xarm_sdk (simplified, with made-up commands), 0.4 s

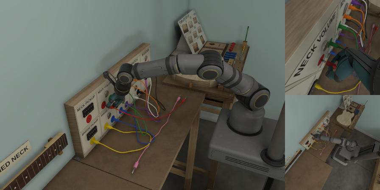R 617 210 155, 47 50 -73, -3 -82 -58, 3, tips 14 27 90, 15 47 92, 6 38 52. Base. Camera 89 961 797, 37 -76 -53, -90 -43 -2
arm.set_servo_cartesian([617.0, 210.3, 155.3, -141.7, -21.6, -18.6])
arm.set_gripper_position(30)
arm.move_thumb(14.3, 26.8, 90.0)
arm.move_index(15.5, 46.7, 91.6)
arm.move_middle(5.6, 37.7, 52.4)
base.move(0.0, 0.0, 0.0)

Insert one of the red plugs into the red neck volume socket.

arm.set_servo_cartesian([630.3, 209.7, 155.3, -141.7, -21.7, -18.2])
arm.set_gripper_position(0)
arm.move_thumb(18.5, 50.8, 75.1)
arm.move_index(21.5, 24.6, 73.6)
arm.move_middle(5.6, 37.8, 52.3)
base.move(0.1, 0.0, 0.0)
